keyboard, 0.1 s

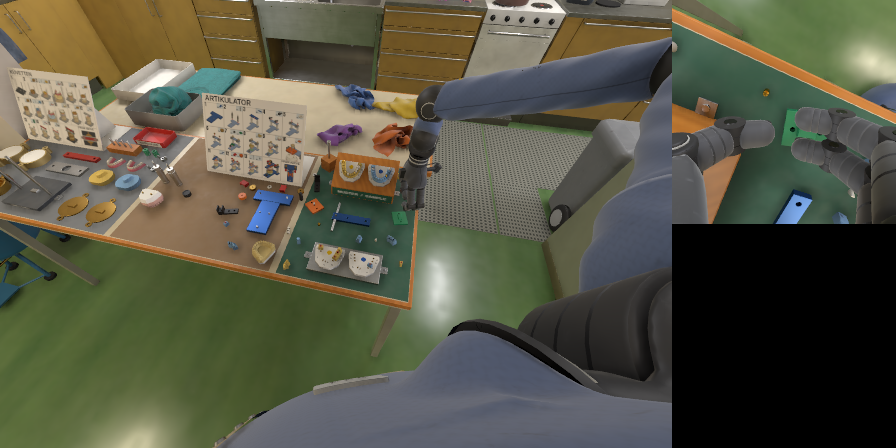R 250 717 656, 1 100 -2, 12 -2 -99, 15, tips 0 -20 159, 15 18 160, -15 18 160. Base. Head -20 52. Camera 773, 0 79 61, 100 0 0

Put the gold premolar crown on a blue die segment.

> d4 w6 q2
